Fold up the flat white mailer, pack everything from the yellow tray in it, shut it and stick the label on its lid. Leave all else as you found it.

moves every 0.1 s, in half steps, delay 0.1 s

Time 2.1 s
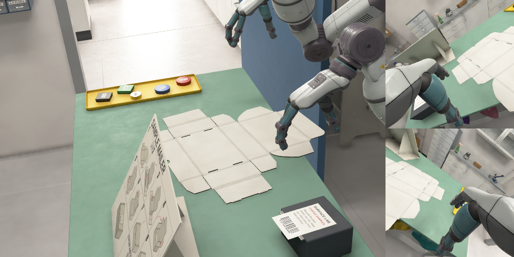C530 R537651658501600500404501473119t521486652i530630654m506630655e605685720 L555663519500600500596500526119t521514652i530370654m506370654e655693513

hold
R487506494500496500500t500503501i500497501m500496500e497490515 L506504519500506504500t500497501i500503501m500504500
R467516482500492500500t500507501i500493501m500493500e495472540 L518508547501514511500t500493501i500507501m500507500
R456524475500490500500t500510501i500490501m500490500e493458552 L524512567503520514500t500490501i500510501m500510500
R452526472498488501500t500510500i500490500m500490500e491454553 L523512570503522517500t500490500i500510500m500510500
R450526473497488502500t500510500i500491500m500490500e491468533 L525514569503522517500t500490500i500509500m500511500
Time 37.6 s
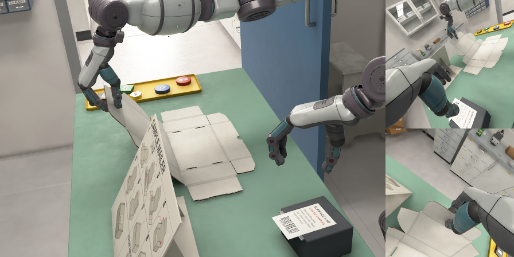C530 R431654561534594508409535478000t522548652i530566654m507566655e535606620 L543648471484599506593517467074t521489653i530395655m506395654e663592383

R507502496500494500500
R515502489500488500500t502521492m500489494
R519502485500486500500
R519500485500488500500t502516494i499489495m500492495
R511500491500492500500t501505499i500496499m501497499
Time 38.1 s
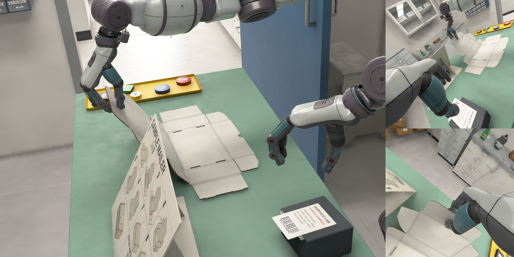C530 R434654559533594511411535471000t522548652i530566654m506566654e535608621 L543648471484599506593517467074t521489653i530395655m506395654e663592383

Rt500499500i500501500m501500500
Rm501501500
Rt500499500
Ri500500499m500501500
Rt500497500i500503500m500503500
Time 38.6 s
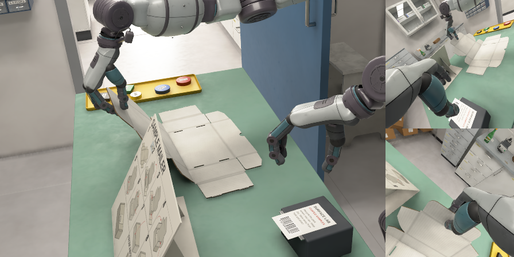C530 R435654559533594512412535468001t522546653i530568654m507568655e535608621 L543648471484599506593517467074t521489653i530395655m506395654e663592383

Rt500493500i500508500m500509500
Rt499488500i500512500m499512499
Rt499488500i500512500m499512499
R500500500t500488501i499511501m499511500
Rt500494500
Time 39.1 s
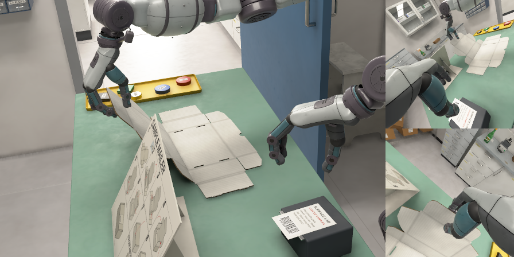C530 R435654559533594512412535468028t521533653i530582654m506582654e535608621 L543648471484599506593517467074t521489653i530395655m506395654e663592383

hold
Ri500501500
hold
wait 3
R497494499t500498501i500502500m500502500
R481462499499500503500t500494501i500505500m500506500e491470492
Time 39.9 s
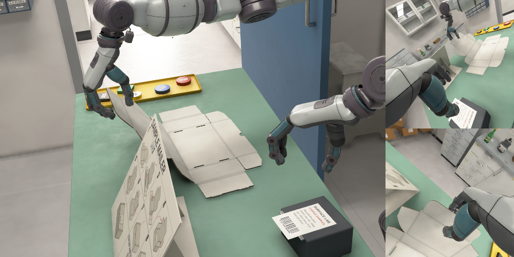C530 R435654559533594512412535468039t521529653i530587655m506587655e535608621 L543648471484599506593517467074t521489653i530395655m506395654e663592383

R470430503498500505500t500492500i500508500m500509500e485452490 L497498506
R484414525497502511500t500490500i500510500m500510500 L478496538501498502500
R511428551494502515500t500490500i500510500m500510500 L457500575501496502500
R532446574491502521500 L447498597499496503500
R551462582490502524500 L443492602499496503500
